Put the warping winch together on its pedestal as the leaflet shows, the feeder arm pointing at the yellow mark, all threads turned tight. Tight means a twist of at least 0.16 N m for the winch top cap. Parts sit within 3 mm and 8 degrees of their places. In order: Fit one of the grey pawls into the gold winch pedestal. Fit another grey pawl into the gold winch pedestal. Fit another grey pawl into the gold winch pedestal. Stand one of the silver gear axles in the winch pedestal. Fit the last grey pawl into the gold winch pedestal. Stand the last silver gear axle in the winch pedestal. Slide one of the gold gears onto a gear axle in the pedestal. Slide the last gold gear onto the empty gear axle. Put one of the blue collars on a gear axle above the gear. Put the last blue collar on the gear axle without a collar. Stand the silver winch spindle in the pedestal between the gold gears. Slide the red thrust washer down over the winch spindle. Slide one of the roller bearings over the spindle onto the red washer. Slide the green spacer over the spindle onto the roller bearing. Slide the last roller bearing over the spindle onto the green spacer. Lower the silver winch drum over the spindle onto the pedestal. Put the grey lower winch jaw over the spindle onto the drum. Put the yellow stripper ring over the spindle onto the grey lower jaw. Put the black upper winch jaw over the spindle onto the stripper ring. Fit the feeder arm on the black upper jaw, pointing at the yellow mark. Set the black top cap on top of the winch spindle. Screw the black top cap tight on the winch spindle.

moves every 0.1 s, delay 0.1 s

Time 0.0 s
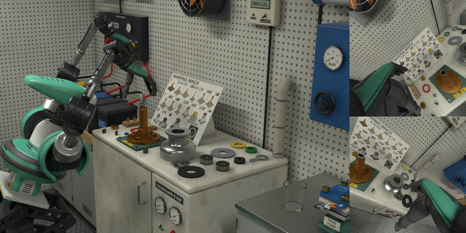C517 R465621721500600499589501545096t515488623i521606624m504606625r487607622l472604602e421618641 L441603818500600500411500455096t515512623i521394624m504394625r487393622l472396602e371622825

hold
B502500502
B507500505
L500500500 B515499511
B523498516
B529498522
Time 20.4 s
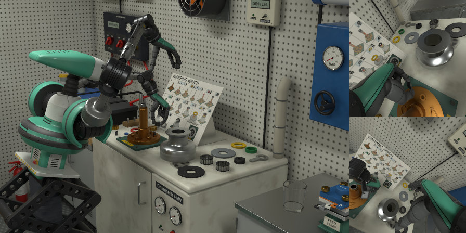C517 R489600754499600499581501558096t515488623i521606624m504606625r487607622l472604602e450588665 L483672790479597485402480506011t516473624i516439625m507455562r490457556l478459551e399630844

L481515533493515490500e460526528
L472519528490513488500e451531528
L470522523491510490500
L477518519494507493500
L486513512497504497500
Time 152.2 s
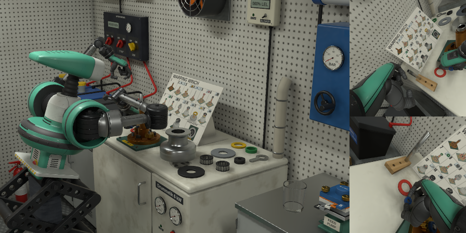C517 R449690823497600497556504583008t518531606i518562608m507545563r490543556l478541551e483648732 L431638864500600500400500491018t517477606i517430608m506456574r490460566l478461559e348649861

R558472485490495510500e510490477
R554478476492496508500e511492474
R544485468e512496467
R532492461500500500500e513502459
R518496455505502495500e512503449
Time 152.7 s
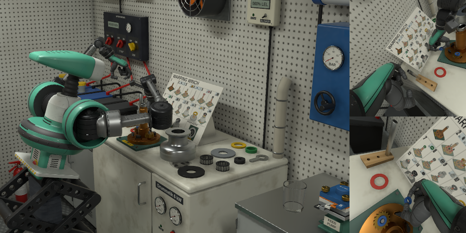C517 R475678814484597484549522584008t518531606i518562608m507545563r490543556l478542551e489644720 L431639864499600500400499491018t517477606i517430608m506456574r490460566l478461559e348649861

R504500451508504492500
R489503450510505489500
R480505454509504489500
R477508465506503492500
R480509478503502496500
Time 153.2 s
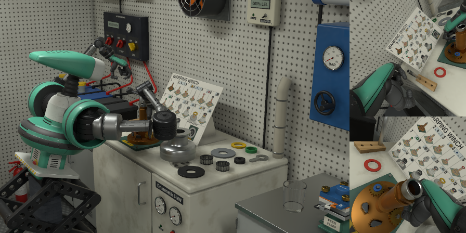C517 R476678791497600497556504583008t518531606i518562608m507545563r490543556l478542551e492646694 L431638864499600500400499491018t517477606i517430608m506456574r490460566l478461559e348649861

R489507490501501499500
R496502497
hold
hold
R500500500
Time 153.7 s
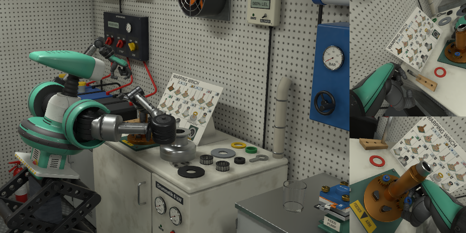C517 R471680786501600500557499582008t518531606i518562608m507545563r490543556l478542551e492648689 L431638864499600500400499491018t517477606i517430608m506456574r490460566l478461559e348649861

R500501500500500501500
R501503499
R502503499501500501500
R502504499501500502500
R501504499
R501504499501500502500
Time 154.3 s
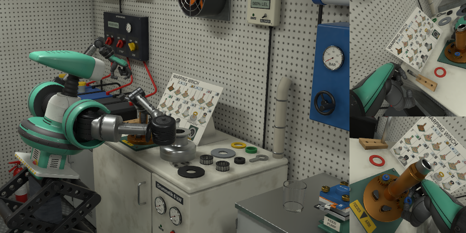C517 R471682785499600501557500582008t518531606i518562608m507545563r490543556l478542551e491649687 L431638864499600500400499491018t517477606i517430608m506456574r490460566l478461559e348649861

R501504499
R501504499
R500504499
R499504500
R499505500
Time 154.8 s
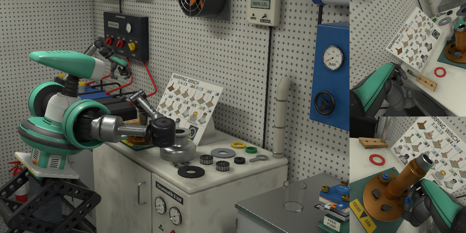C517 R472684785497600502557500582008t518531606i518562608m507545563r490543556l478542551e491650686 L431638864499600500400499491018t517477606i517430608m506456574r490460566l478461559e348649861

R500505500
R500505500
R500504500
R499503500
hold
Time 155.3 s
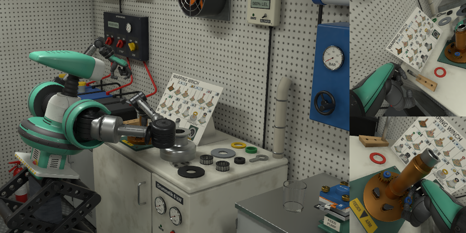C517 R472686785497600502557500582008t518531606i518562608m507545563r490543556l478542551e491651685 L431638864499600500400499491018t517477606i517430608m506456574r490460566l478461559e348649861

R500500500
hold
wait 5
Lt500500501i500498502m500500501
Lt501506509i500490511m499499514
Lt501519517i502477517m499489535
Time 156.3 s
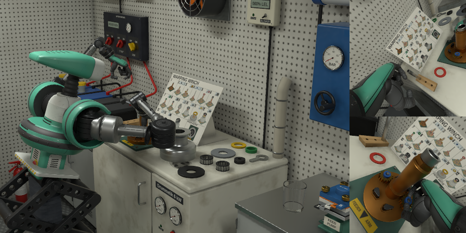C517 R472686785497600502557500582008t518531606i518562608m507545563r490543556l478542551e491651685 L431638864499600500400499491019t517477607i517429610m506457575r490460566l478461559e348649861

Lt501529515i503470512m499459546
Lt499528506i505478503m501445533
Lt498516499i504493499m501454514
Lt498507498i504497499m501474501
Lm501489500
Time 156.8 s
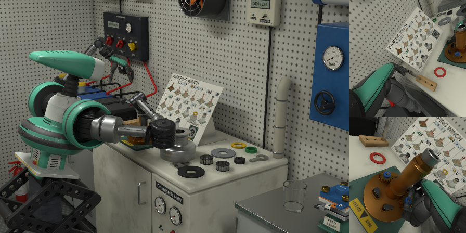C517 R472686785497600502557500582008t518531606i518562608m507545563r490543556l478542551e491651686 L431638864499600500400499491096t516511623i522400626m506400626r490460566l478461559e348649861

Lt499501500m500496500
hold
hold
Rt499503499
Rt499501499i500497499
Rt500499500i500501500
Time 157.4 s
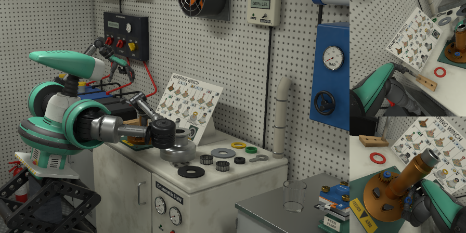C517 R472686785497600502557500582008t518531606i518562608m507545563r490543556l478542551e491651686 L431638864499600500400499491096t515512623i524396625m506394625r490460566l478461559e348649861

hold
Rt500498500i500502500
Rt500497500i500502500
Rt500496500i500504500
Rt499495500i499507500m500499505r500499502l500499501
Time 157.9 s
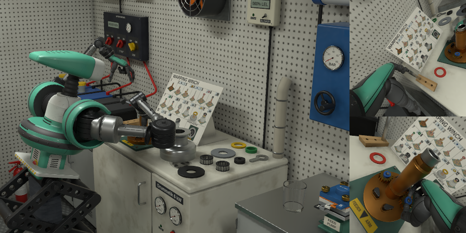C517 R472686785497600502557500582011t518528606i518564607m507545563r490543556l478542551e491651686 L431638864499600500400499491096t515512623i524396625m506394625r490460566l478461559e348649861

Rt499496500i498507500m500499506r500498506l500498505
Ri498506500m500500506r500498504l500499504
Rm500500506r500497504l501499506 Li501500500
R505493494500499500500t500501500i500499500m499499505r500498504 L501501500t500494501i500506500m500506500
R512482486m499499504l501499504 L503503499500501500500t500489501i500511500m500512500
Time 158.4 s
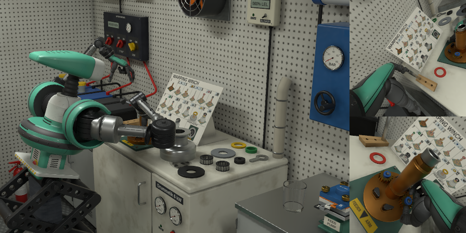C517 R472686785497600502557500582020t517523606i517573607m507544570r490540561l478540556e491651686 L431638864499600500400499491096t515512623i524397625m506394625r490460566l478461559e348649861

R522471477500497499500i500497500l500500502 L506505499501502499500t500489501i500510500m500512500
R530464471500495499500m500500501r500501502l500500501 L509505498501503499500t500488500i500510500m500512500
R535462467499493500500 L511505499501503499500t500488500i500512500m500512500
R536462465499491500500 L514505500501503499500t500488500i500511500m500512500
R537464464499492499500 L517507501501503499500t500488500i500511500m500512500
